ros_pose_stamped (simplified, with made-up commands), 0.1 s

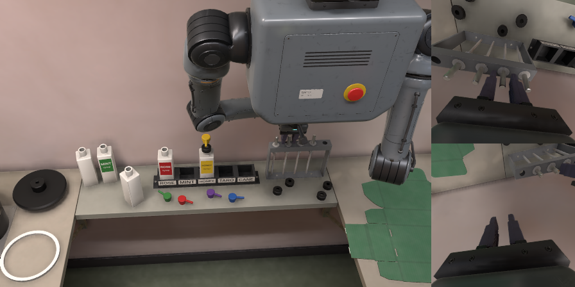R 348 -294 365, 45 1 -89, 0 100 1, 24. L 348 -66 206, 26 0 -97, 0 100 0, 30. Base. Camera -810 295 1336, 71 -5 -70, -7 -100 1
right_pose: {position: {x: 0.3484, y: -0.2944, z: 0.3653}, orientation: {x: 0.002, y: 0.973, z: 0.004, w: 0.233}}
right_gripper: {position: 0.0241}
left_pose: {position: {x: 0.3481, y: -0.0656, z: 0.2057}, orientation: {x: 0.001, y: 0.991, z: -0.001, w: 0.131}}
left_gripper: {position: 0.0298}
base: {forward: 0.0000, left: 0.0000, turn_left: 0.000}

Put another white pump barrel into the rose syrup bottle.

right_pose: {position: {x: 0.3484, y: -0.2943, z: 0.3654}, orientation: {x: 0.002, y: 0.973, z: 0.004, w: 0.233}}
left_pose: {position: {x: 0.3480, y: -0.0657, z: 0.2059}, orientation: {x: 0.002, y: 0.991, z: -0.002, w: 0.131}}
left_gripper: {position: 0.0000}
base: {forward: 0.0000, left: 0.0001, turn_left: 0.000}
